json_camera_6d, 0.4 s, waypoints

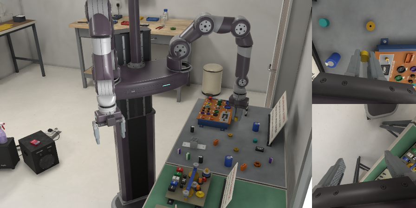R -185 134 1219, 1 88 48, 91 -20 35, 94. L 439 73 1635, 2 88 47, -85 -23 47, 21. Base. Camera 938, -1 -88 -47
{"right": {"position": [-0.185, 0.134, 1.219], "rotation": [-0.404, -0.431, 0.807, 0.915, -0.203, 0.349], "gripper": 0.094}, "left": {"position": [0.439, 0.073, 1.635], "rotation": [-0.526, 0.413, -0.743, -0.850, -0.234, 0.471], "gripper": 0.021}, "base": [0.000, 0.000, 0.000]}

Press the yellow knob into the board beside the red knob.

{"right": {"position": [-0.185, 0.133, 1.219], "rotation": [-0.404, -0.430, 0.808, 0.915, -0.204, 0.349], "gripper": 0.094}, "left": {"position": [0.381, -0.008, 1.755], "rotation": [-0.525, 0.411, -0.745, -0.851, -0.239, 0.468], "gripper": 0.000}, "base": [0.000, 0.000, 0.000]}
